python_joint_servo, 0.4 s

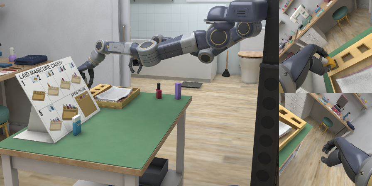R joints 11 61 -36 47 32 -57 2, 737 -137 97, 9 6 -99, 97 22 10, 17, tips 15 31 124, 24 63 125, 6 63 125, -10 40 66, -21 39 60. L joints 22 76 -69 31 48 -53 29, 762 297 101, 3 1 -100, -96 -27 -3, 29, tips 15 -22 124, 24 -66 126, 7 -67 125, -10 -43 55, -22 -42 51. Torso joints 545. Base. Camera -464 1648 556, 53 -81 -27, -84 -55 -1
right.servo_j([0.200, 1.058, -0.637, 0.813, 0.561, -0.991, 0.043])
right.gripper.move(0.017)
right.move_thumb(0.015, 0.031, 0.124)
right.move_index(0.024, 0.063, 0.125)
right.move_middle(0.006, 0.063, 0.125)
right.move_ring(-0.010, 0.040, 0.066)
right.move_little(-0.021, 0.039, 0.060)
left.servo_j([0.380, 1.327, -1.206, 0.544, 0.829, -0.922, 0.503])
left.gripper.move(0.029)
left.move_thumb(0.015, -0.022, 0.124)
left.move_index(0.024, -0.066, 0.126)
left.move_middle(0.007, -0.067, 0.125)
left.move_ring(-0.010, -0.043, 0.055)
left.move_little(-0.022, -0.042, 0.051)
torso.move(0.545)
base.move(0.000, 0.000, 0.000)

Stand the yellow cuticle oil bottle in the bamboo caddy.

right.move_middle(0.006, 0.062, 0.125)
right.move_little(-0.022, 0.039, 0.059)
left.servo_j([0.401, 1.304, -1.220, 0.588, 0.792, -0.911, 0.559])
left.gripper.move(0.015)
left.move_thumb(0.016, -0.037, 0.121)
left.move_index(0.023, -0.058, 0.124)
left.move_middle(0.006, -0.061, 0.123)
left.move_ring(-0.010, -0.043, 0.056)
left.move_little(-0.021, -0.042, 0.051)
